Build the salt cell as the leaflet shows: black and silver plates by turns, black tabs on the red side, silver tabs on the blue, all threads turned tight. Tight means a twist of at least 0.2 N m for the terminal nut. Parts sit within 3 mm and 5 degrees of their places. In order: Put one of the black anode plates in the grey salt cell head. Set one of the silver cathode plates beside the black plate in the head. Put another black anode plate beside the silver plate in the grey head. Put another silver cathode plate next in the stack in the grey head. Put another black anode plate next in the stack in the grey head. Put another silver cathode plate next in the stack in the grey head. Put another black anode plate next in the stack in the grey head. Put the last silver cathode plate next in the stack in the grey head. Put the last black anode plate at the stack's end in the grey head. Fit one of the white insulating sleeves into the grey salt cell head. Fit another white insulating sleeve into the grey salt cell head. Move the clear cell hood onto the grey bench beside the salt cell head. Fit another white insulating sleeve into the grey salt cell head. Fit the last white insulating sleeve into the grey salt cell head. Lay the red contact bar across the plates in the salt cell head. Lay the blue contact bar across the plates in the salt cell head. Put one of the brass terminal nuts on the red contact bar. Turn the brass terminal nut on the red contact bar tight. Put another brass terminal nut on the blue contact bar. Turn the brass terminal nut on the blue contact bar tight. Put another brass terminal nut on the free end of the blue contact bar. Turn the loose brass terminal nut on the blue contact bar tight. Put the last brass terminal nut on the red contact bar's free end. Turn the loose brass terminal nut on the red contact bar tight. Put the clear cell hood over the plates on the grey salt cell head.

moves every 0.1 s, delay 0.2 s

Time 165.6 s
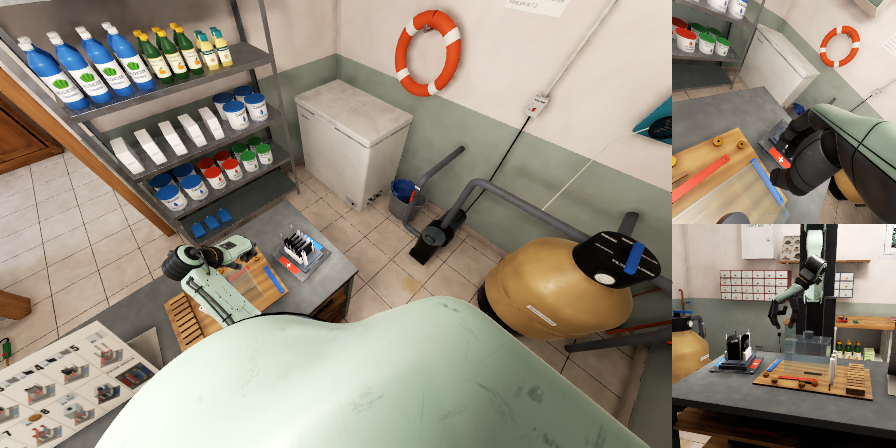C555 R410688335501600501545499589029t519532649i531581650m508581650r487549580e464664256

R453505485499499501500
R453506485499498501500
R453506485
R453505486500499501500
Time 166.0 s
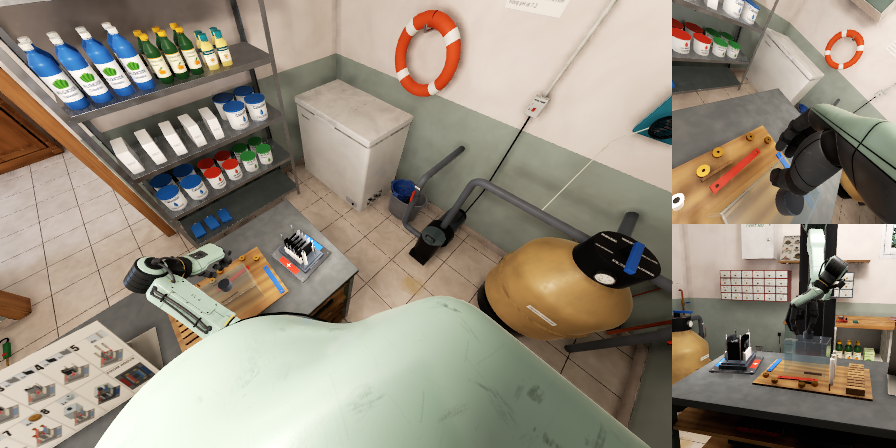C555 R386691327501600500543499590029t519532649i531581650m508581650r487549580e448659258

R454506486500499501500
R460511488
R467517490500499501500
R479523493
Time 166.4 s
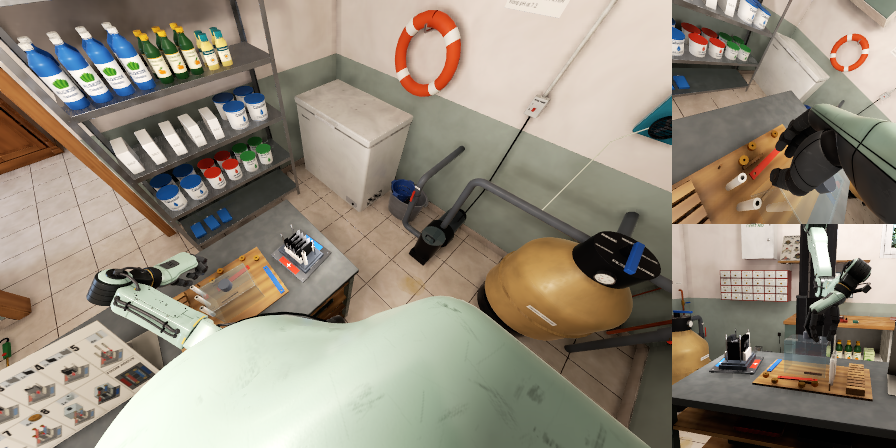C555 R368694322501600500543499590029t519532649i531581650m508581650r487549580e438653259

R490526497500499501500
R497517499
hold
R501500500
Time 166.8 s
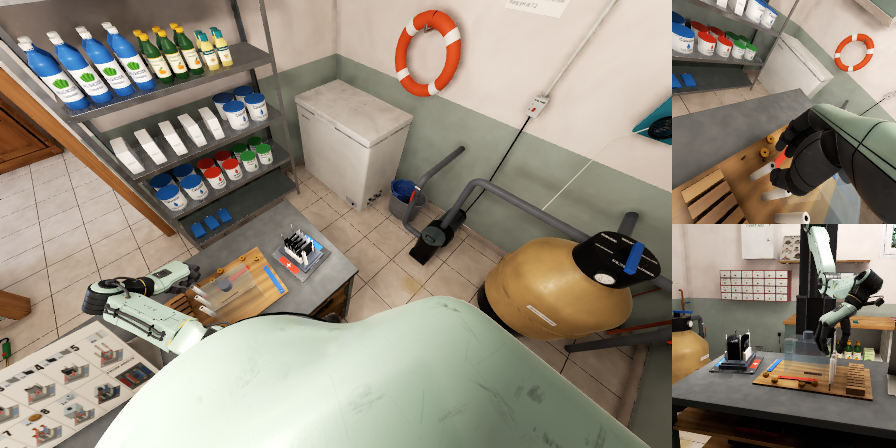C555 R360704319501600500542499591030t519532649i531581650m508581650r487549580e431649259

hold
R500501500
R500509501
R501518501
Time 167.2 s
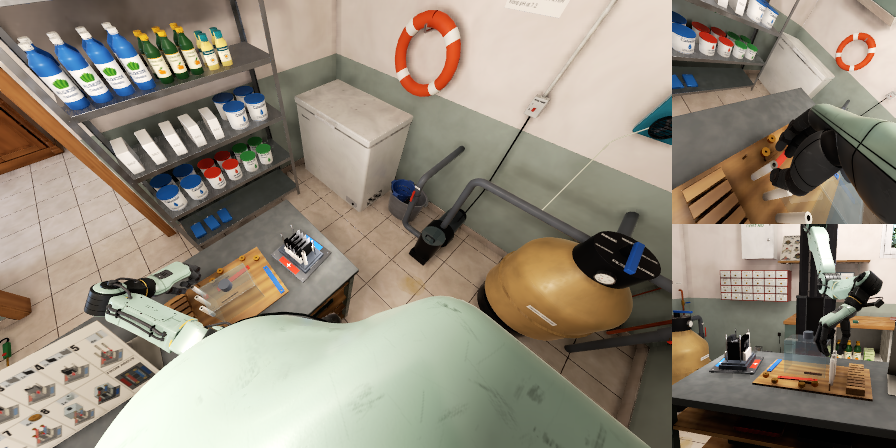C555 R360704319500600500541500591030t519532649i531581650m508581650r487549580e431649258

R501520501
R500517501
R500510500
hold
